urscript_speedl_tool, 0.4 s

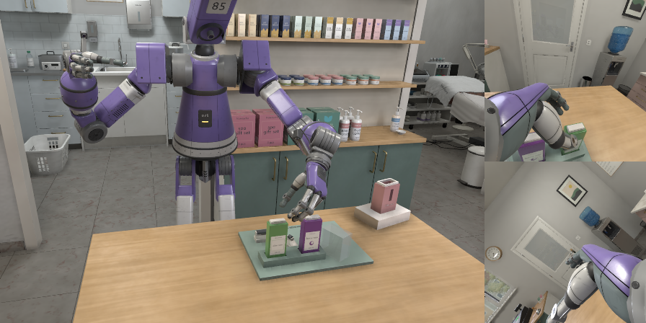R -367 105 1006, 94 4 -35, -35 -3 -94, 96, tips 15 -12 123, 21 106 124, 4 106 125, -13 107 122. L 130 429 816, -62 76 -17, -26 0 97, 51, tips 15 -14 124, 24 -80 125, 6 -79 126, -10 -41 65. Base. Camera 1438, 1 35 94, 100 -3 0

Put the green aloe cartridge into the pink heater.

speedl(in_tool([0.000, 0.000, 0.000, 0.00, 0.00, 0.00]), a=5) # right
rq_move(0) # right
set_thumb([0.000, 0.000, 0.000]) # right
set_index([0.000, 0.000, 0.000]) # right
set_middle([0.000, 0.000, 0.000]) # right
set_ring([0.000, 0.000, 0.000]) # right
speedl(in_tool([-0.006, -0.002, 0.063, 0.00, 0.00, 0.00]), a=5) # left
rq_move(139) # left
set_thumb([0.000, -0.010, -0.001]) # left
set_index([-0.001, 0.007, 0.000]) # left
set_middle([0.000, 0.004, -0.001]) # left
set_ring([0.000, 0.000, 0.000]) # left
set_base([0.000, 0.000, 0.000])
